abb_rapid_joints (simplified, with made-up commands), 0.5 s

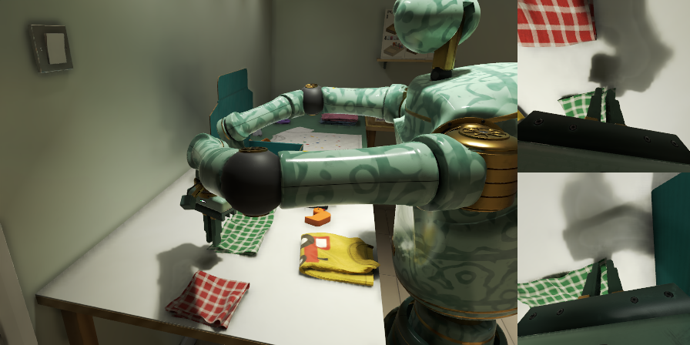R joints 103 22 -100 77 120 -96 87, 594 -122 819, 0 -2 -100, -5 -100 2, 12. L joints 104 25 -100 85 -118 95 98, 572 111 823, 0 -1 -100, 92 -39 1, 9. Torso joints 212. Base. Camera 284 767 1266, 24 -90 -37, -97 -26 0
T_ROB_R: MoveAbsJ [103.4,22.1,-100.4,77.0,120.4,-96.3,87.0], v10, fine, tool0;
T_ROB_R: g_MoveTo 12.0;
T_ROB_L: MoveAbsJ [103.5,24.6,-99.7,84.5,-118.0,95.1,98.2], v10, fine, tool0;
T_ROB_L: g_MoveTo 9.1;
Set_torso [211.6];
Set_base [0.0,0.0,0.0];

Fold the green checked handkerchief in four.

T_ROB_R: MoveAbsJ [105.2,17.9,-100.0,79.3,122.3,-97.1,91.3], v150, fine, tool0;
T_ROB_R: g_MoveTo 18.4;
T_ROB_L: MoveAbsJ [107.0,36.8,-98.8,102.0,-119.2,98.9,108.3], v150, fine, tool0;
T_ROB_L: g_MoveTo 17.1;
